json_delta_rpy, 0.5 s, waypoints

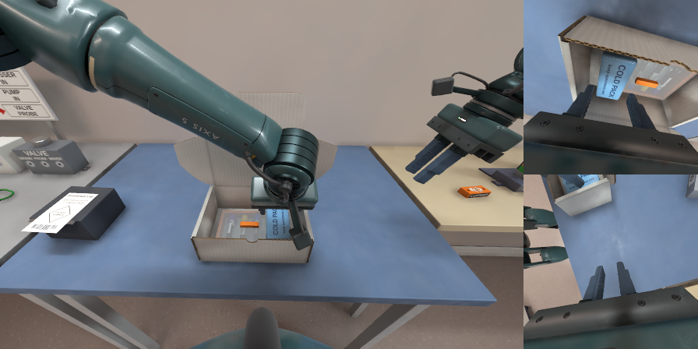R 419 -311 1027, 4 37 -93, 99 -12 0, 23. L 405 -38 933, 43 0 -90, 2 100 1, 60. Base. Head 0 37. Camera 116 0 1250, 80 0 -60, 0 -100 0

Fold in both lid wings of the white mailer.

{"right": {"position": {"x": 0.0, "y": 0.0, "z": 0.3}}, "left": {"position": {"x": -40.4, "y": 0.1, "z": 100.3}}, "base": {"forward": 0.0, "left": 0.1, "turn_left": 0.0}}
